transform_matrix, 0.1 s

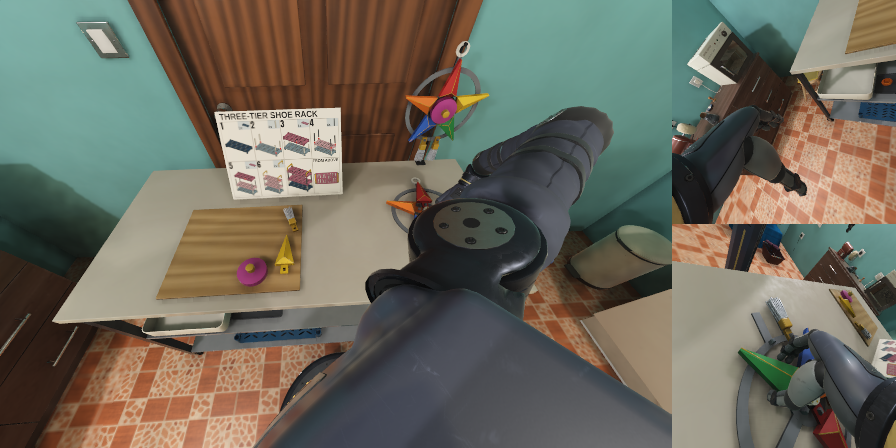R 123 -657 19, -1 1 -100, 20 98 1, 50, tips 15 9 124, 24 72 126, 6 76 125, -10 43 56, -22 42 51. L 333 382 189, 0 0 -100, -100 0 0, 96, tips 15 12 123, 21 -106 124, 4 -106 125, -13 -107 122, -28 -104 102. Base. Head -49 52. Camera 99 -57 627, 40 -46 -79, -76 -65 0
right matrix: -0.980 0.201 -0.006 0.123 0.200 0.980 0.011 -0.657 0.008 0.009 -1.000 0.019; gripper: 0.050; thumb: 0.015 0.009 0.124; index: 0.024 0.072 0.126; middle: 0.006 0.076 0.125; ring: -0.010 0.043 0.056; little: -0.022 0.042 0.051
left matrix: -0.001 -1.000 -0.002 0.333 -1.000 0.001 -0.001 0.382 0.001 0.002 -1.000 0.189; gripper: 0.096; thumb: 0.015 0.012 0.123; index: 0.021 -0.106 0.124; middle: 0.004 -0.106 0.125; ring: -0.013 -0.107 0.122; little: -0.028 -0.104 0.102
base: 0.000 0.000 0.000
head: -0.861 0.914

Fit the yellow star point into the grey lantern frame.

right matrix: -0.980 0.200 -0.006 0.123 0.200 0.980 0.010 -0.657 0.008 0.009 -1.000 0.021; gripper: 0.074; thumb: 0.015 0.001 0.124; index: 0.024 0.090 0.125; middle: 0.006 0.089 0.125; ring: -0.010 0.041 0.062; little: -0.022 0.041 0.054
left matrix: -0.001 -1.000 -0.001 0.333 -1.000 0.001 -0.002 0.382 0.002 0.001 -1.000 0.189
